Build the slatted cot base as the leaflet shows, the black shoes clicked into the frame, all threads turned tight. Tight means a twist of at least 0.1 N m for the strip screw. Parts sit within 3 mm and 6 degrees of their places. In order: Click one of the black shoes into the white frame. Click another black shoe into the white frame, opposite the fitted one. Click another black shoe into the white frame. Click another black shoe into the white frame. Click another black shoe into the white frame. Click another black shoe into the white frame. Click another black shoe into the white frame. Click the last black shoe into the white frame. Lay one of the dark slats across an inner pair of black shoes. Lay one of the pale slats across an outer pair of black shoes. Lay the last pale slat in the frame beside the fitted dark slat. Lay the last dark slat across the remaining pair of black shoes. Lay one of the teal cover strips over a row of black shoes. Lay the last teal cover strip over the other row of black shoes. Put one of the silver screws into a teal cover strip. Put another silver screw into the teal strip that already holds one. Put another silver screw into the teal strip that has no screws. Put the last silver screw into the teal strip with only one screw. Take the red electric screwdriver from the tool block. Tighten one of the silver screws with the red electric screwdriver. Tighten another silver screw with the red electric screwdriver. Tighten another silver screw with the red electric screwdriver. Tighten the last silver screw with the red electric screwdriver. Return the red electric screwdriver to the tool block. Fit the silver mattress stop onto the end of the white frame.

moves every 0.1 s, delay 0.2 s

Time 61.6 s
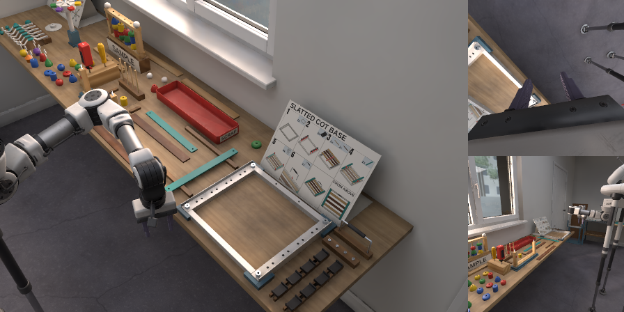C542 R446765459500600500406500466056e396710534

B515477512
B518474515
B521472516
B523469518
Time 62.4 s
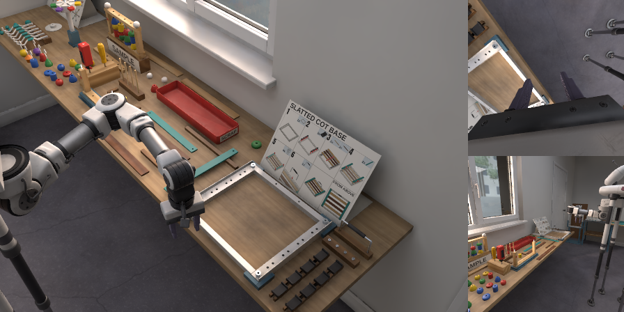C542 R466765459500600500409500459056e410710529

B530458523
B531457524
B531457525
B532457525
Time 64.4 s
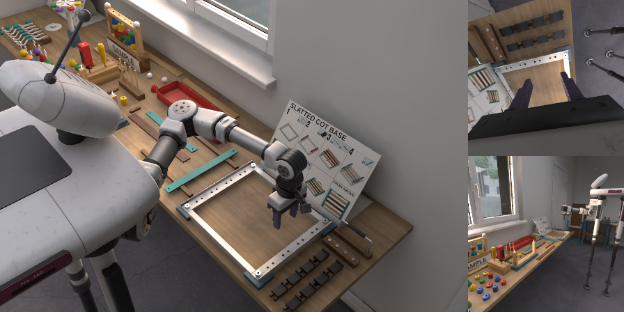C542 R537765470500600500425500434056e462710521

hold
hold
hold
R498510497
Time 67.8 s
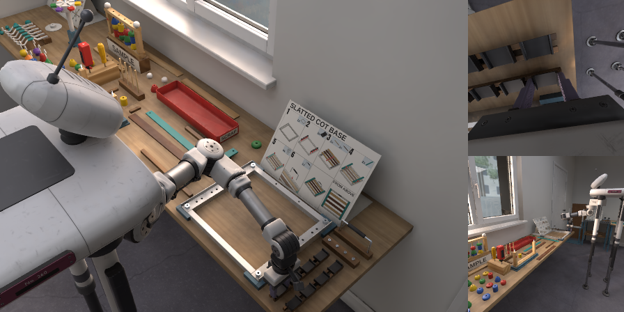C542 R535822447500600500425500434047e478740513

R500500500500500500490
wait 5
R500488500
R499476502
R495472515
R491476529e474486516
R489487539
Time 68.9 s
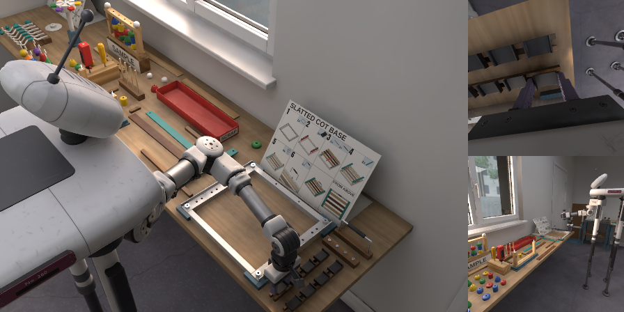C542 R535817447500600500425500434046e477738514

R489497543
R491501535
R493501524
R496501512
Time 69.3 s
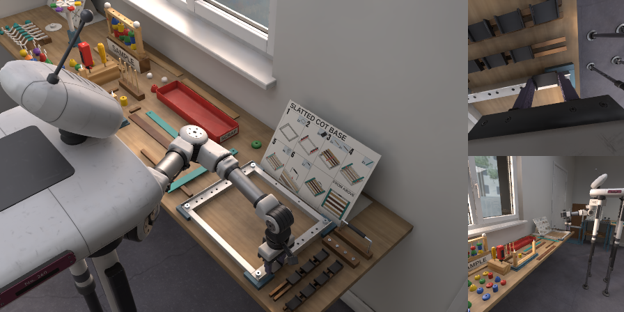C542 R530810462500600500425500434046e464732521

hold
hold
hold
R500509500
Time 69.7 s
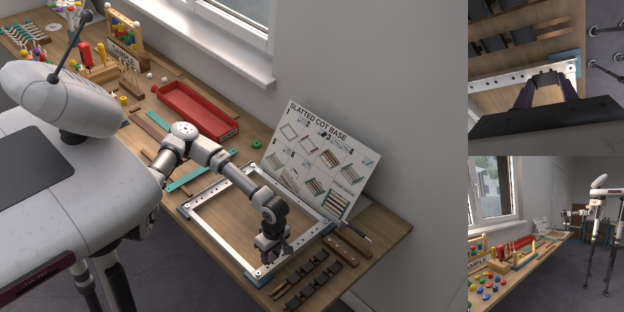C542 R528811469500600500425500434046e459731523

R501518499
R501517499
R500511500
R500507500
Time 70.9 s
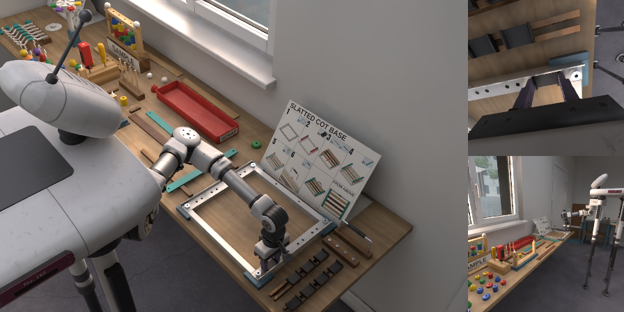C542 R528820468500600500425500434046e460736521

hold
hold
R500506500
R500501500
R500500500
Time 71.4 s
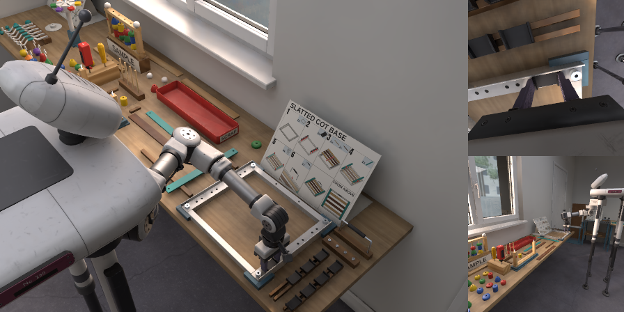C542 R528820468500600500425500434046e460736521

R500499500
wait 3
R500500500500500500510
hold
hold
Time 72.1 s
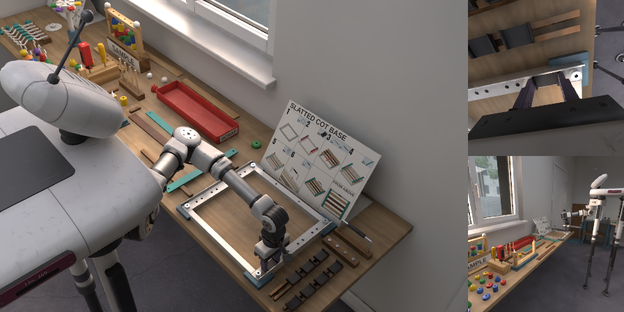C542 R528820468500600500425500434046e460736522

hold
R500499500
R500490500
R501481496
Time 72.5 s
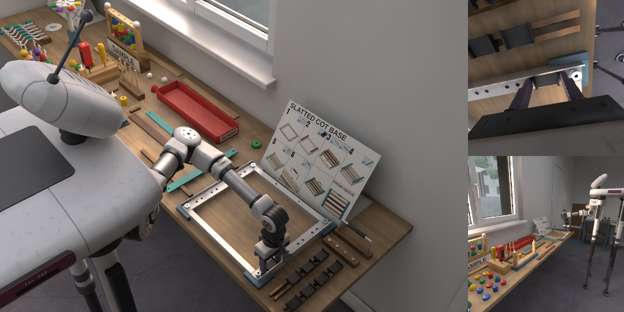C542 R528820468500600500425500434056e460736522

R505481482e511497497
R509487467
R511495460
R511501460
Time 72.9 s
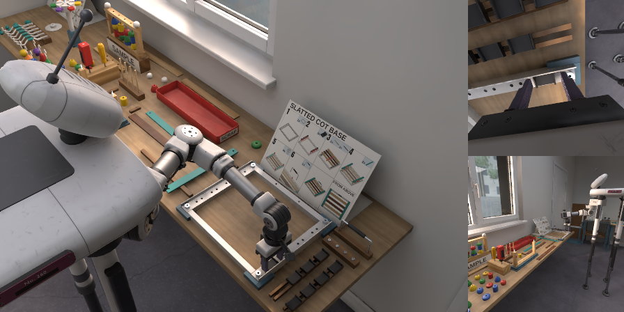C542 R530813463500600500425500434056e462733521

R509502469
R506501480
R503501490
hold
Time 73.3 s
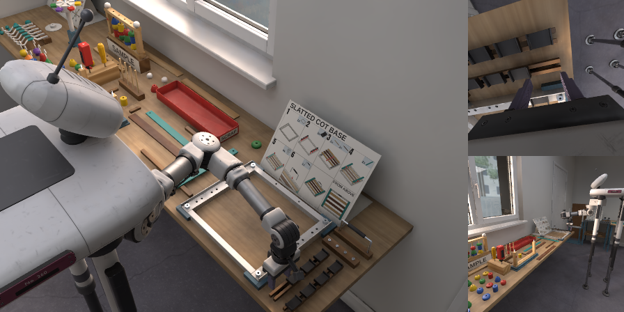C542 R534813448499600500425500434056e475736515

hold
hold
R505501494
R512503486
R518505479500499500500
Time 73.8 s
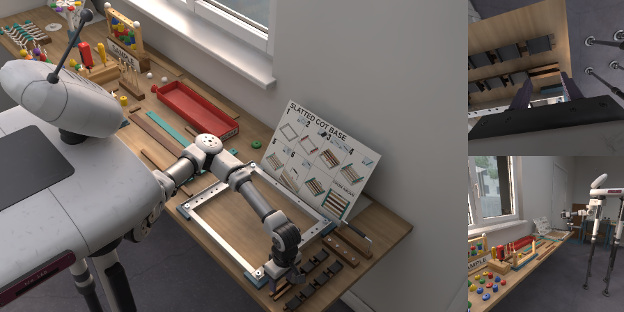C542 R535813447500600500425500434056e477736514

R520507477
R517511481
R511515487
R505515494
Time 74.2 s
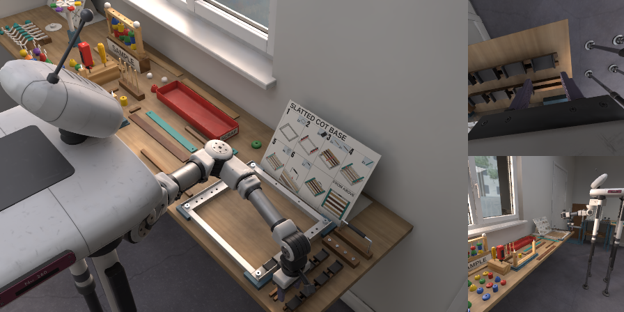C542 R542815439499600500426500433056e486738508

R502513498
R500507500
R500503500
hold
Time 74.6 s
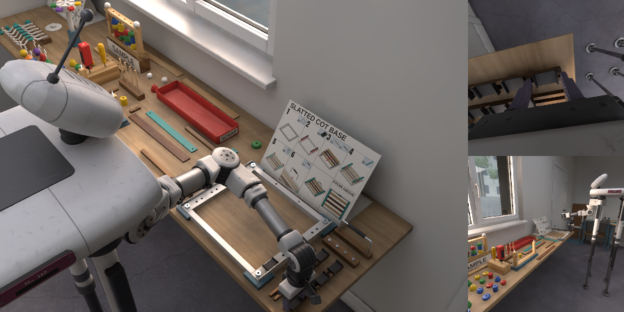C542 R545821435499600500426500433056e490742504

R500500500500500499460
R500500500500500500460
R500500500500500500460
hold
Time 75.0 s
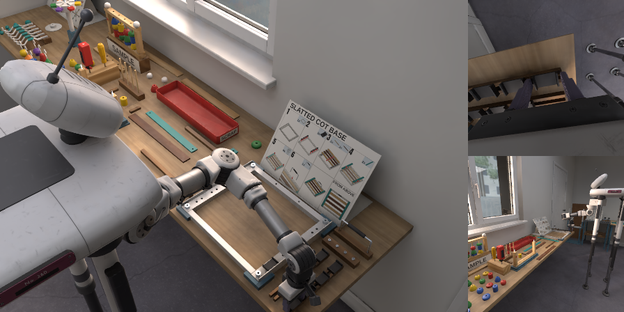C542 R545822435500600500426500433056e490742504

hold
hold
hold
R500500500500500500460
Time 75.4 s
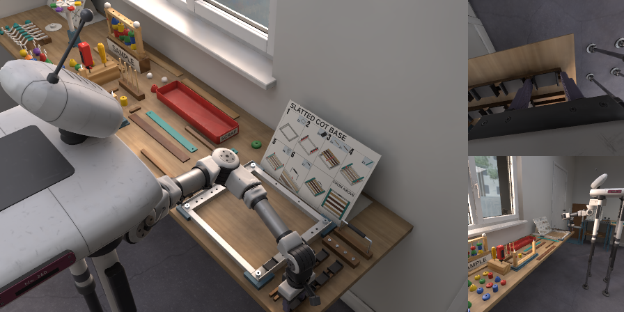C542 R545822435500600500426500433056e490742504

R500500500500500500490
R500500500500500500490
R500500500500500500490
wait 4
R500487500e499497502
R498474502
R492469511
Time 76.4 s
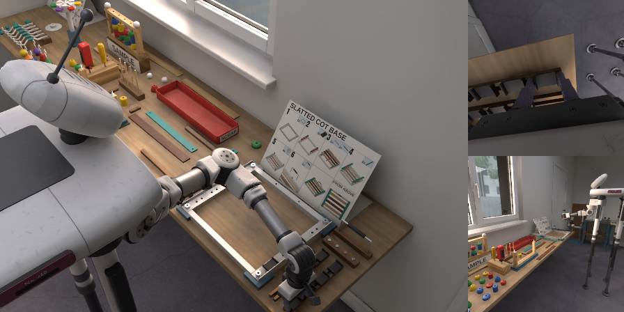C542 R545822435500600500426500433046e490742504

R484472522
R475483533
R470495540
R467501543
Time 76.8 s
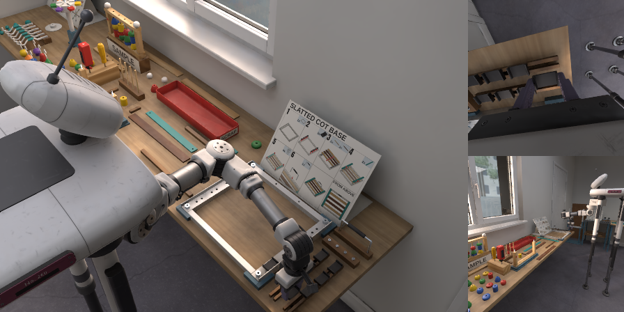C542 R541810440501600500426500433046e485736509

R467501544e449495522
R467501545
R467501544
R467502544
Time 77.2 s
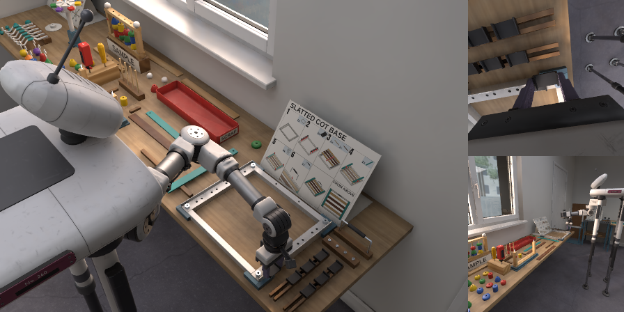C542 R527809458501600500426500433046e464733521

R467502544
R468501544
R467501544e447489500
R467501544e450490496
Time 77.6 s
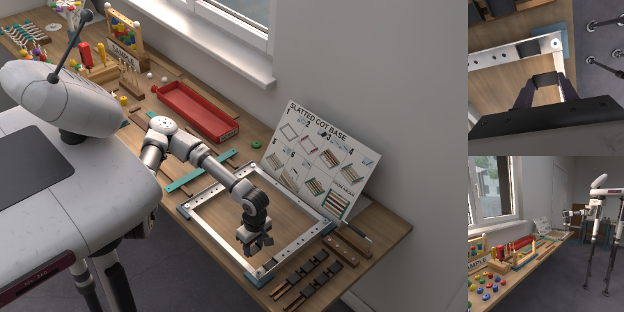C542 R513809477501600500426500433046e439728526

R467501544e451488494
R468501544e456489493
R468501543e459490490
R467500544501500501500e462490489
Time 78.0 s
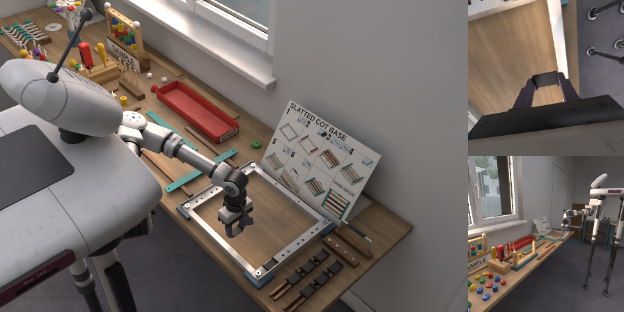C542 R498810497501600500426500433046e417723525

R467501544
R468501544
R468501544
R468501542
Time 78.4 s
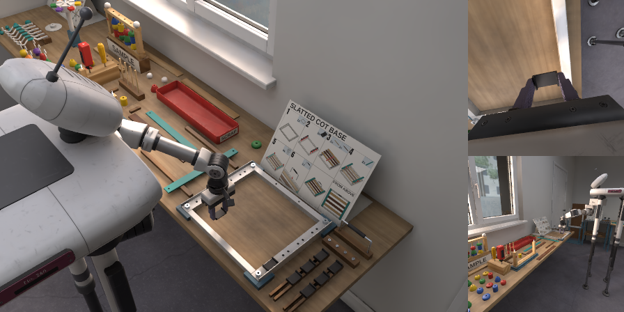C542 R484810515500600500425500433046e400719520

R471501539
R478500530500501500500
R485500520
R493500510
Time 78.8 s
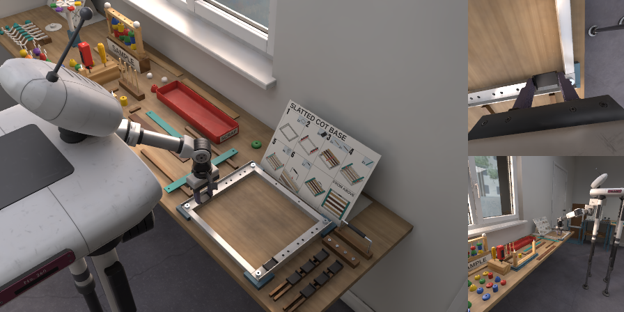C542 R469811535500600500425500433046e388716514

hold
hold
R500500500
R500501500
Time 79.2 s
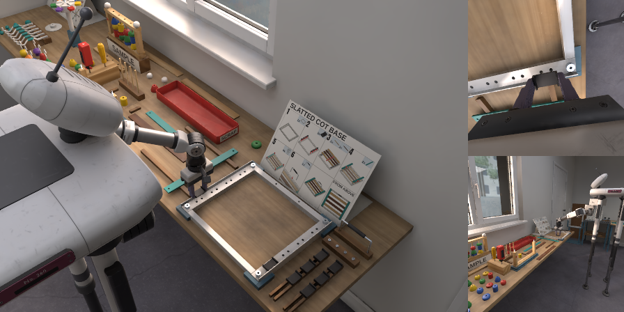C542 R466811539500600500425500434046e387716513

R500509500
R500517499
R500517499
R500512499
R500507500
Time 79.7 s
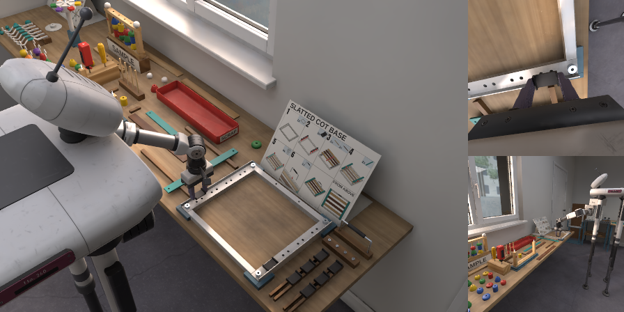C542 R466814539500600500425500434046e388718514

R500506500
R500507500
R500508500e500508500
R500507500
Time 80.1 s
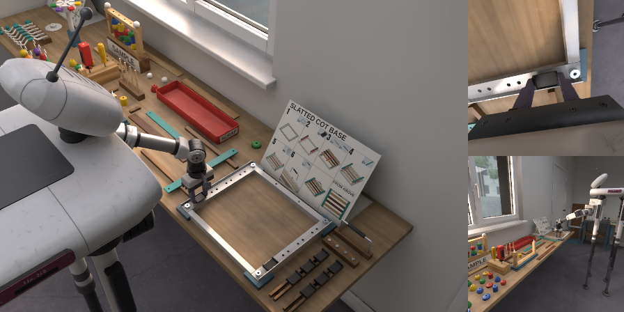C542 R466818538500600499425500434046e389720514

R500508500
R500510500
R500511501
R500511501
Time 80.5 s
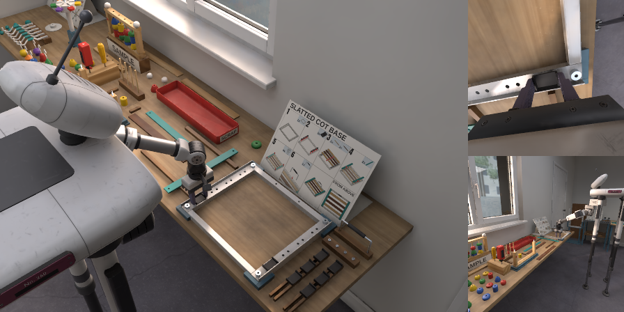C542 R466820538500600500425500434046e389722514

hold
hold
R500506500
R500501500
R500500500
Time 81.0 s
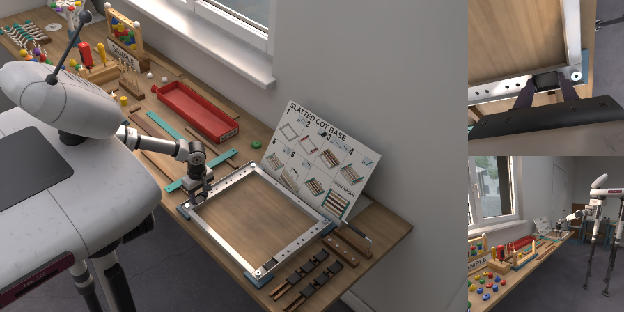C542 R466820538500600500425500434046e389722514

R500499500
hold
hold
R500500500
R500501500500499500510
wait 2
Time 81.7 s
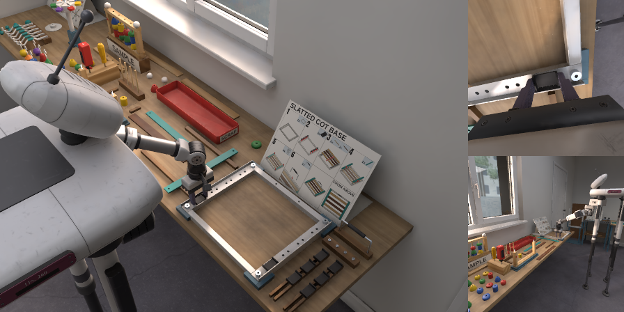C542 R466820538500600500425500434046e388722514

hold
hold
hold
R500498500
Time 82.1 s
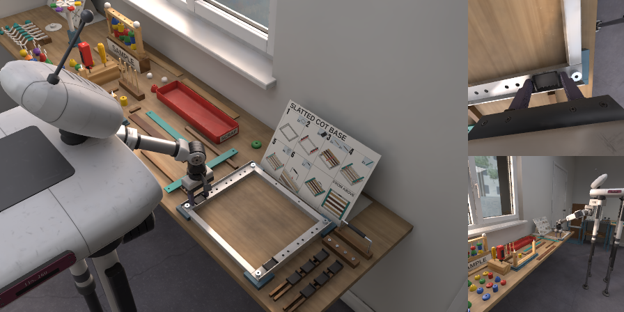C542 R466820538500600500425500433056e388722514

R500489500
R502479498
R511476489
R521480479
R529490470
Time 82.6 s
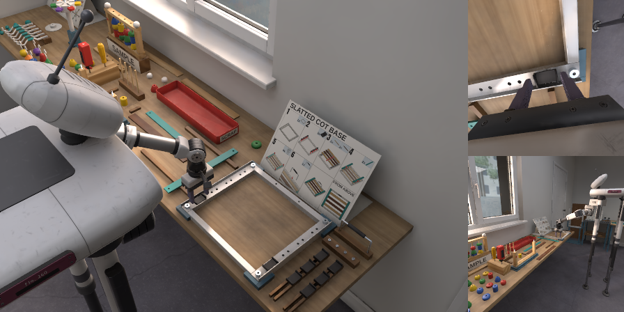C542 R467814538500600500426500433056e388717514

R534498465
R536502464e530508514
R536502464e531512514
R536502464
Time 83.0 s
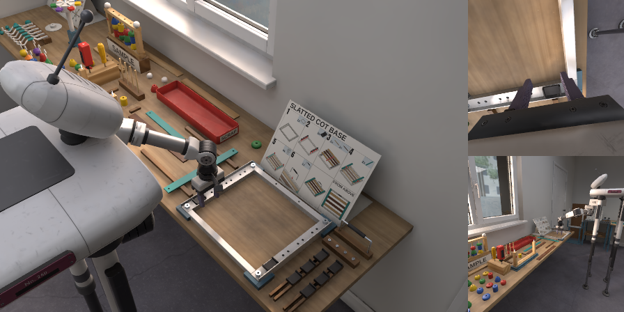C542 R478810526500600500425500433056e395716518

R536502464
R536502463
R536502464
R536502464
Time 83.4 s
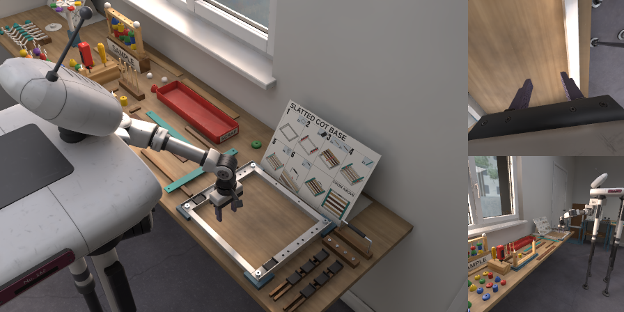C542 R494811511500600500425500433056e410721523

R536501464
R536501464
R536502464e547515498
R536502464
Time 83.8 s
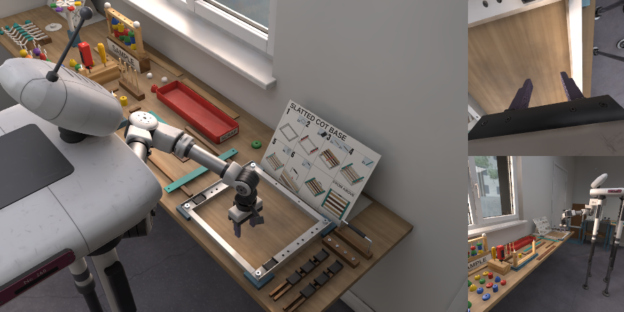C542 R510812495500600500425500433056e430725526

R535501464
R534501465
R531501469
R523501477
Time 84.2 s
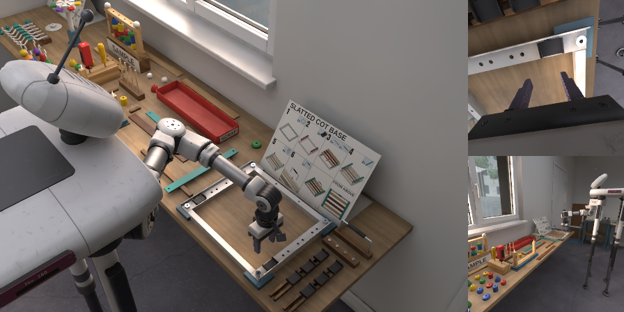C542 R528812477499600500425500433056e456731523

R515501485
R508500492
hold
R500500500
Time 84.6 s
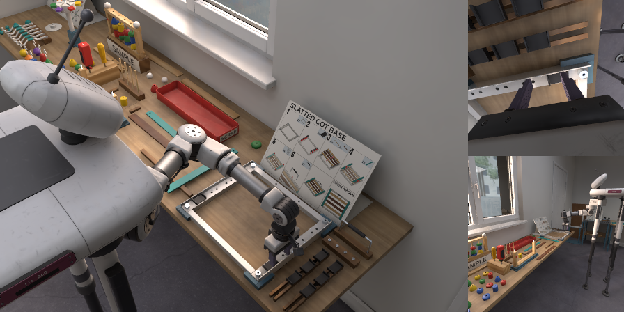C542 R536813469499600500425500433056e465732520

hold
hold
hold
R506502494
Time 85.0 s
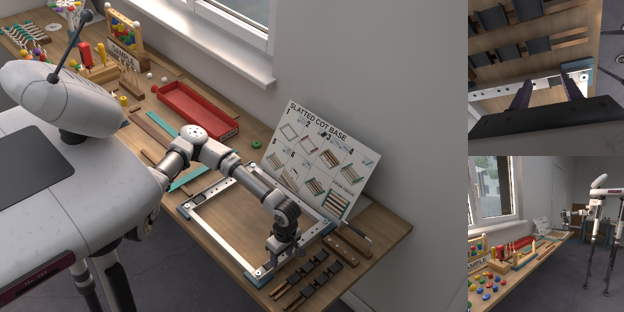C542 R537813468500600500425500433056e466732520

R512504487
R518505480
R520506477
R517511480
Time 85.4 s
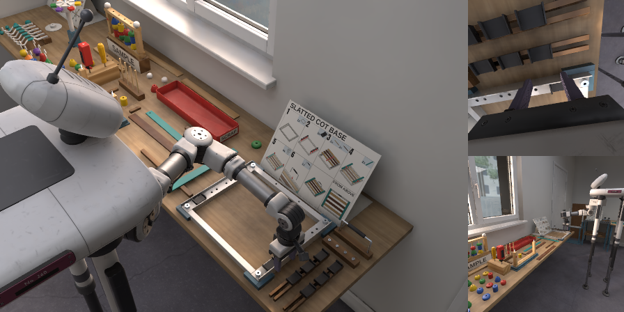C542 R540814465500600500425500433056e469733518

R511515487
R505515494
R501513499
R500508501
